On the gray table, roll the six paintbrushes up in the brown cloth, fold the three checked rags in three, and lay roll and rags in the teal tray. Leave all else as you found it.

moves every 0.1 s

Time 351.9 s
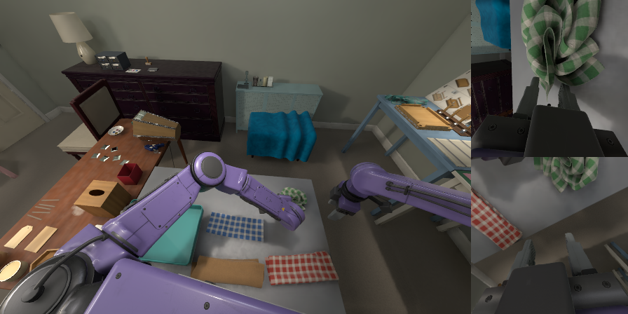C549 R593643310500600500539500592052e629551244 L553674336509577563489564424034e481582310

L500500500
hold
L500500500500500500490
L500501501
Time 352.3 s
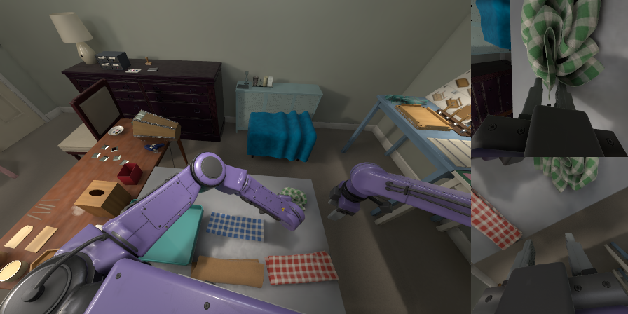C549 R593643310500600500539500592052e628551244 L553674336509577563489564424024e481582310

L500501501500500500490
L500502501
L500502501
hold
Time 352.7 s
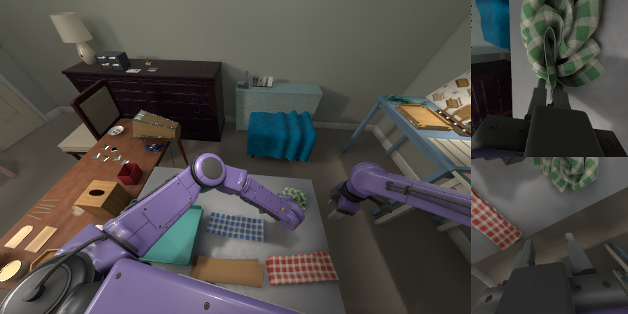C549 R593643310500600500539500592052e628551244 L553674337509577563489564424014e481582310

hold
L500500500
L500500500500500499493
hold
hold
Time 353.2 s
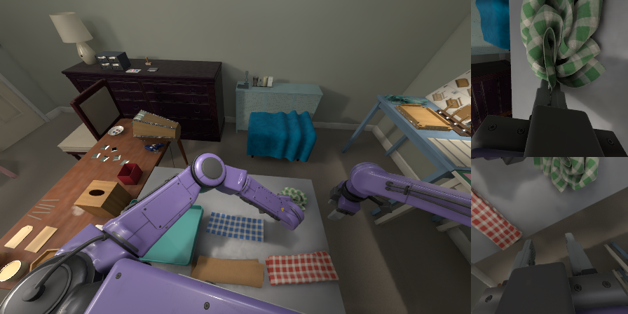C549 R593643310500600500539500592052e628551244 L553675337509577563489564424006e481582310

hold
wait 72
R497501501 L500498500499500501497
R493501502 L500496500498500501500
R488502504 L499492499497500501500
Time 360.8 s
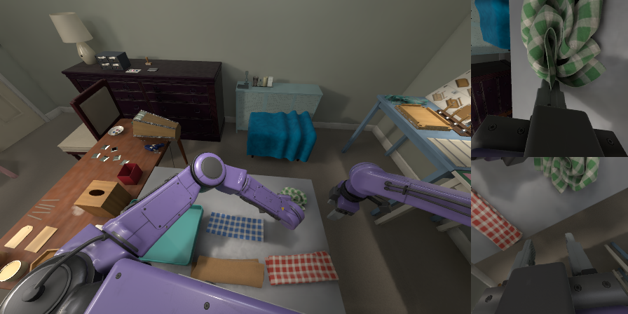C549 R592643311500600500539500592052e628551245 L553674337509577563489563423005e481582310

R484502505e495500512 L498490499495500501500
R480503506 L493487500492500501500
R478504507 L488486500489500501500
R478504506 L482486500488500501500
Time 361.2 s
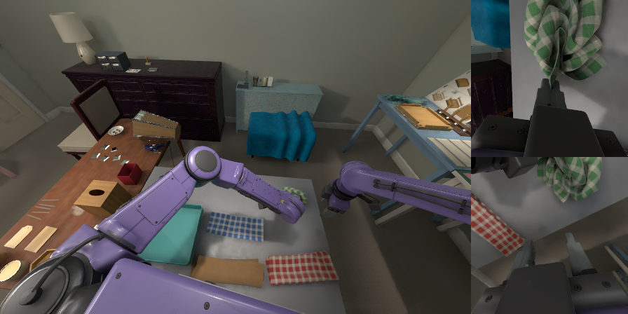C549 R585644313500600500539500592052e625550250 L551670337508582556488557418005e477578313

R479504505 L478488500487500502500
R481504504 L475488501488500502500
R482504504 L475488501488500502500e470490512
R483504504 L475488500488500502500e469493512
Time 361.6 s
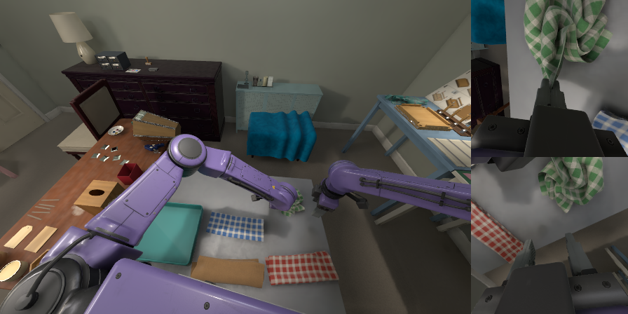C549 R579645314500600500539500592052e622549256 L543665337507590543487544411005e468573317

R483504504 L475489501488500502500
R482503504 L474489501488500502500
R483503504 L475489501488500502500
R485503503e493502510 L477490501489500502500
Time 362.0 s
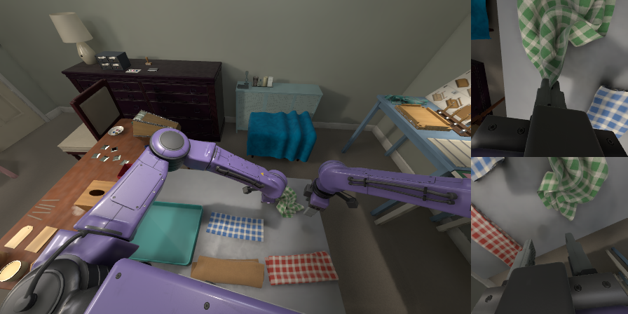C549 R573647316500600500539500592052e619548261 L535662337505595530486530406005e457570320

R487503502 L481491501490500502500
R490502502 L485493500493500501500
R493501502 L489495500495500501500
R496501501
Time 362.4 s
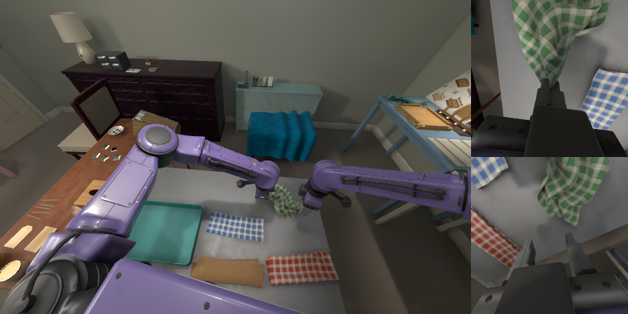C549 R569647317500600500539500592052e617548264 L529659337503598520486521403005e451568321

L497499500
R499500500 L499499500499500500500
hold
L500500500
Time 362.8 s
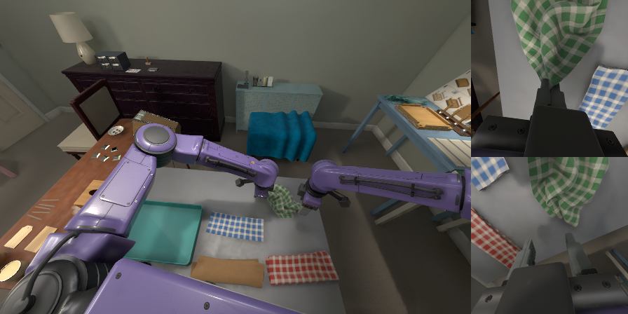C549 R568648317500600500539500592052e616548264 L528658337503598519486519403005e450568321

hold
hold
hold
hold
hold
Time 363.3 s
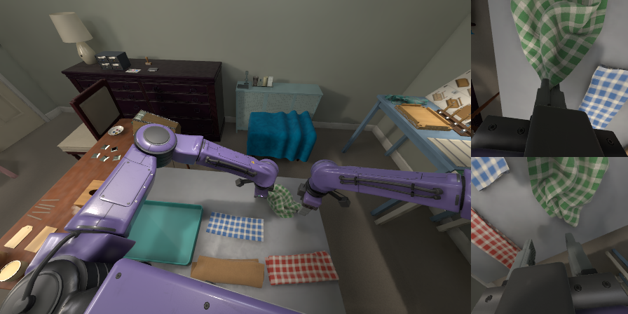C549 R568648317500600500539500592052e616548264 L528658337503598519486519403005e450568321

hold
hold
hold
hold
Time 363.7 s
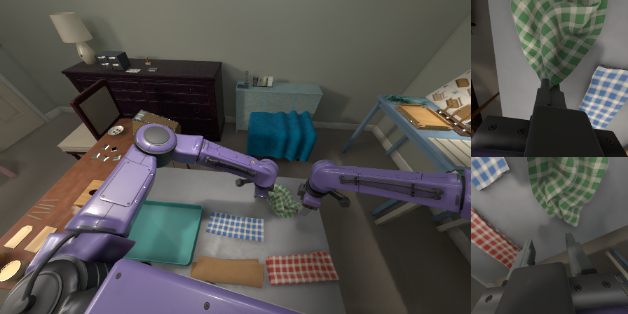C549 R568648317500600500539500592052e616548264 L528658337503598519486519403005e451568321

hold
hold
hold
hold
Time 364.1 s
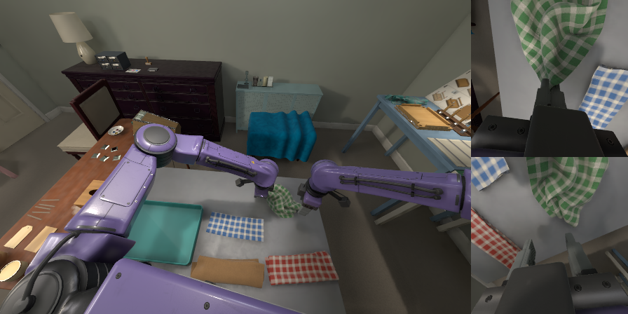C549 R568648317500600500539500592052e616548264 L528658337503598519486519403005e451568321

hold
hold
hold
hold
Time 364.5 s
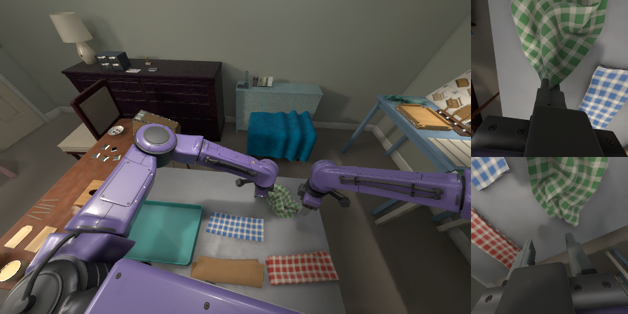C549 R568648317500600500539500592052e616548264 L528658337503598519486519403005e451568321

hold
hold
hold
hold
hold
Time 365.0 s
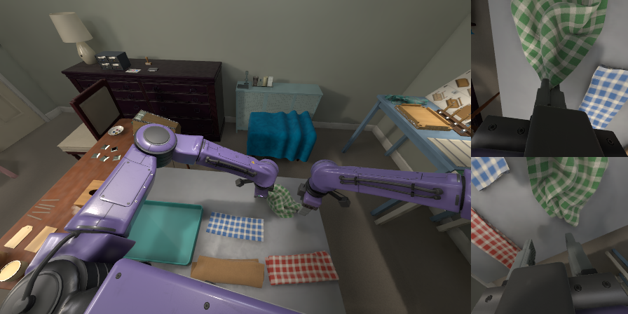C549 R568648317500600500539500592052e616548264 L528658337503598519486519403005e451568321

hold
hold
hold
hold
hold
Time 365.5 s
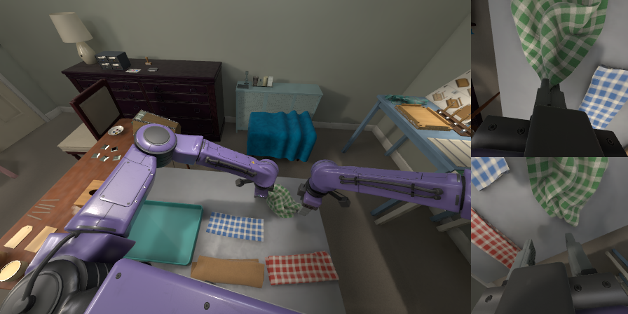C549 R568648317500600500539500592052e616548264 L528658337503598519486519403005e451568321

hold
hold
hold
hold
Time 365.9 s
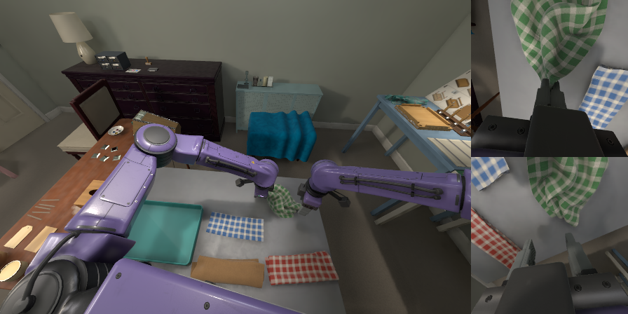C549 R568648317500600500539500592052e616548264 L528658337503598519486519403005e451568321

hold
hold
hold
hold
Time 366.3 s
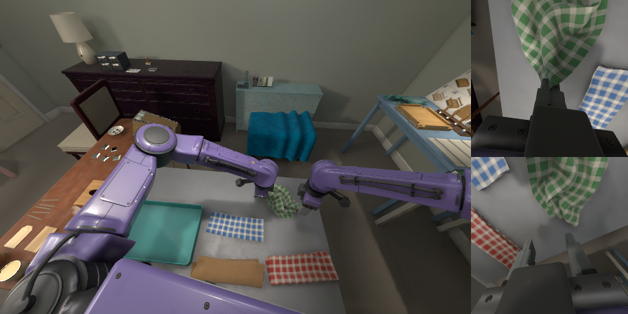C549 R568648317500600500539500592052e616548264 L528658337503598519486519403005e451568321

hold
hold
hold
hold
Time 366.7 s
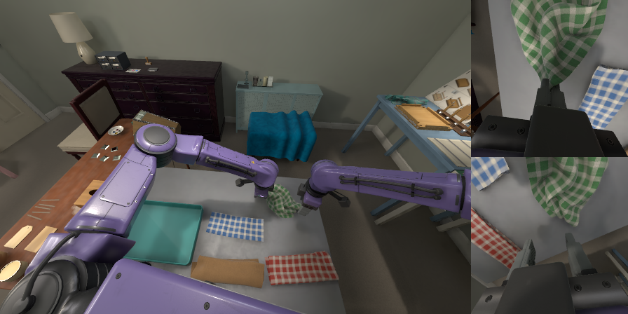C549 R568648317500600500539500592052e616548264 L528658337503598519486519403005e451568321

hold
hold
hold
hold
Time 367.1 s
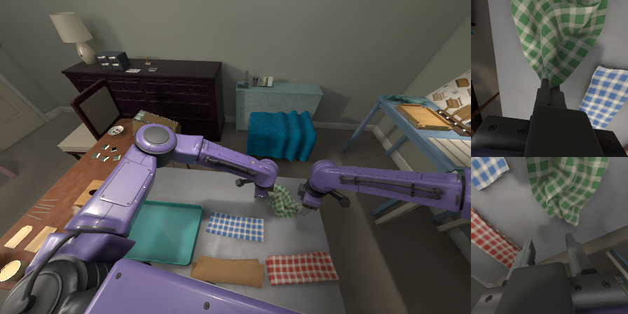C549 R568648317500600500539500592052e616548264 L528658337503598519486519403005e451568321

hold
hold
hold
hold
hold
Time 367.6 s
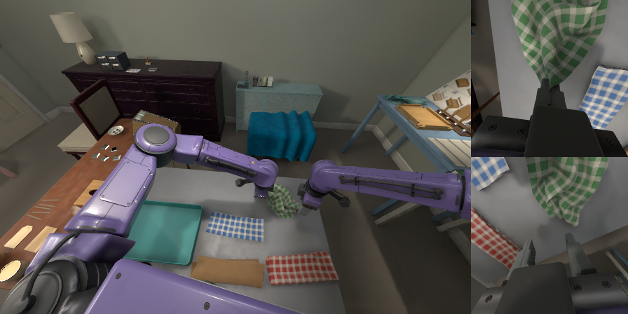C549 R568648317500600500539500592052e616548264 L528658337503598519486519403005e451568321

hold
hold
hold
hold
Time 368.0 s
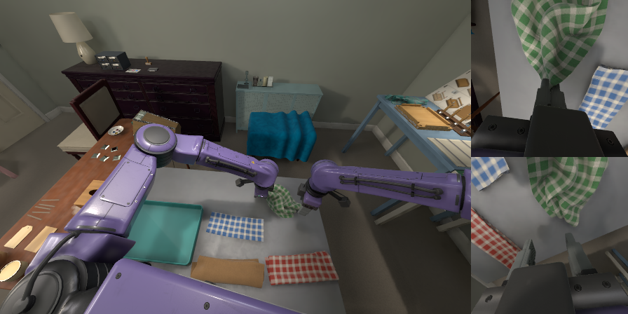C549 R568648317500600500539500592052e616548264 L528658337503598519486519403005e451568321

hold
hold
hold
hold
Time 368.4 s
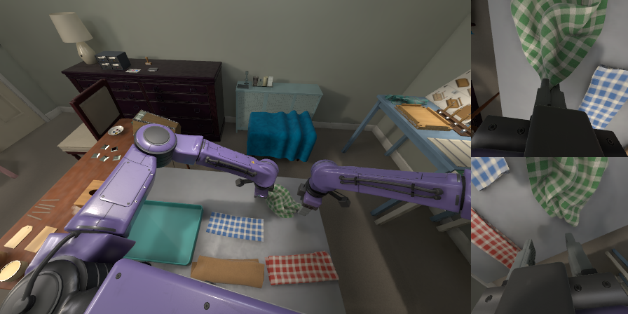C549 R568648317500600500539500592052e616548264 L528658337503598519486519403005e451568321

hold
hold
hold
hold
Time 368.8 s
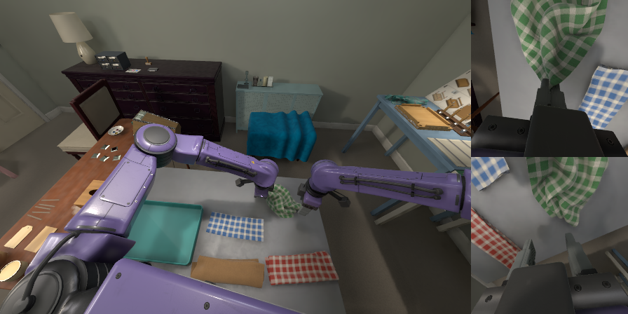C549 R568648317500600500539500592052e616548264 L528658337503598519486519403005e451568321

hold
hold
hold
hold
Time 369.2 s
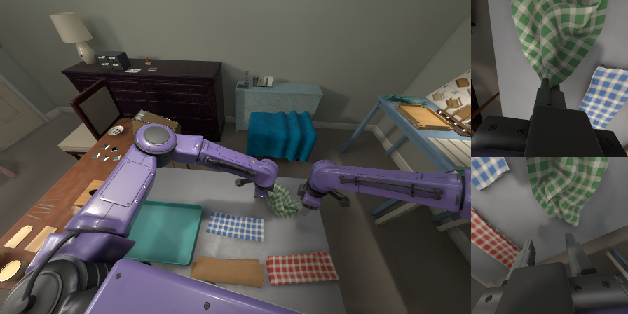C549 R568648317500600500539500592052e616548264 L528658337503598519486519403005e451568321

hold
hold
hold
hold
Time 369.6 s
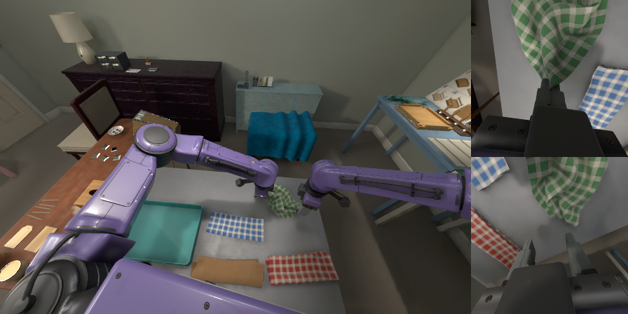C549 R568648317500600500539500592052e616548264 L528658337503598519486519403005e451568321

hold
hold
hold
hold
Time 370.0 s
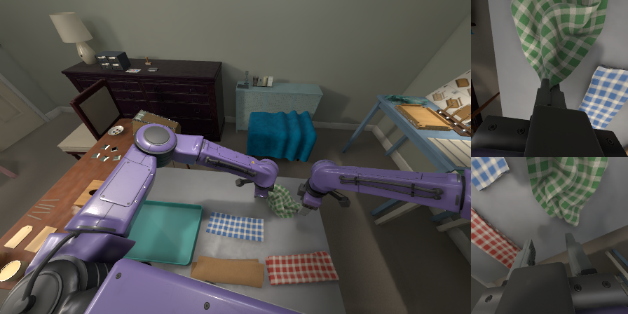C549 R568648317500600500539500592052e616548264 L528658337503598519486519403005e451568321

hold
hold
hold
hold
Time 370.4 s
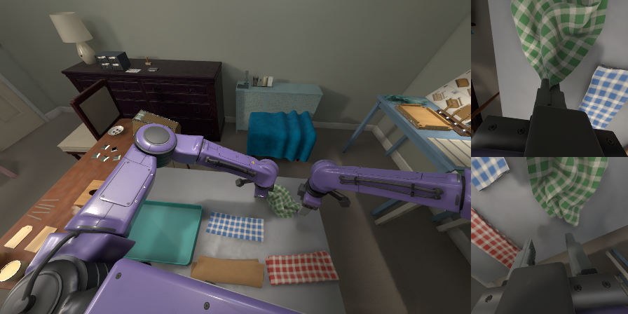C549 R568648317500600500539500592052e616548264 L528658337503598519486519403005e451568321

hold
hold
hold
hold
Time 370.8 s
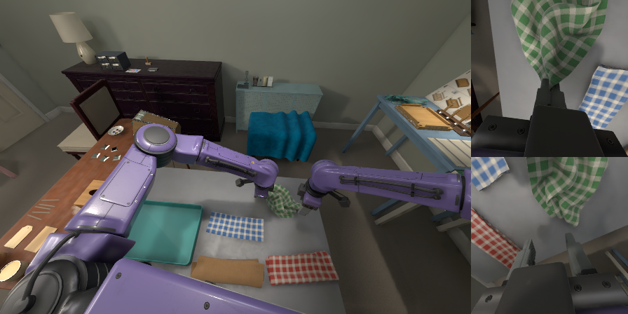C549 R568648317500600500539500592052e616548264 L528658337503598519486519403005e451568321

hold
hold
hold
hold
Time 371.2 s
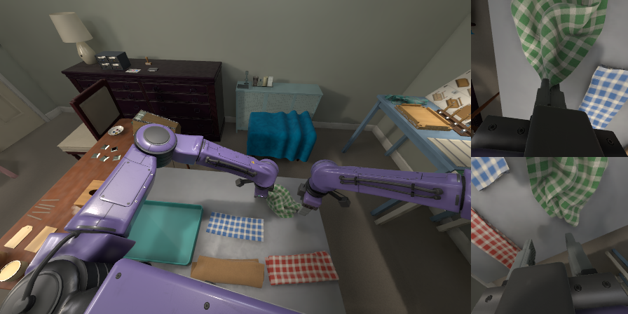C549 R568648317500600500539500592052e616548264 L528658337503598519486519403005e451568321

hold
hold
hold
hold
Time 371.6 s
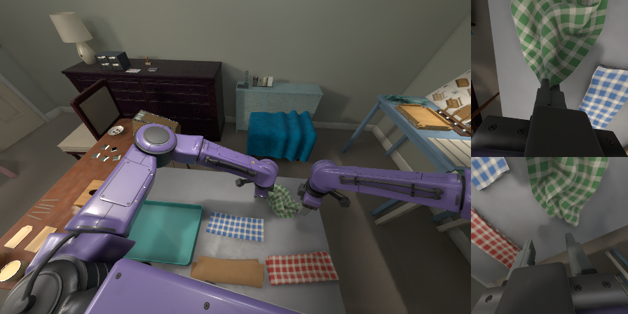C549 R568648317500600500539500592052e616548264 L528658337503598519486519403005e451568321

hold
hold
hold
hold
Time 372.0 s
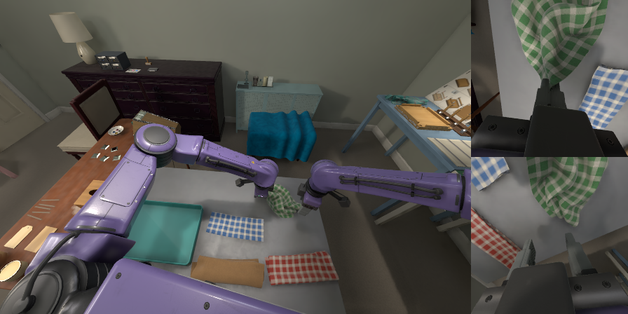C549 R568648317500600500539500592052e616548264 L528658337503598519486519403005e451568321

hold
hold
hold
hold
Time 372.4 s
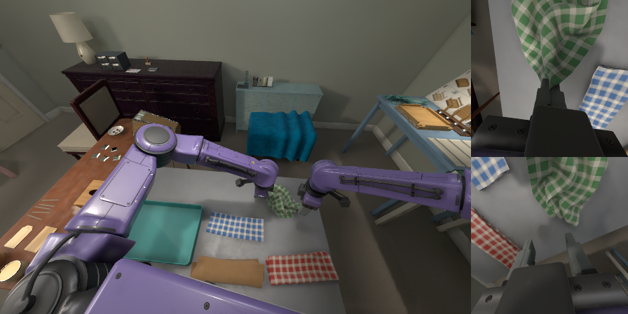C549 R568648317500600500539500592052e616548264 L528658337503598519486519403005e451568321

hold
hold
hold
L500497499
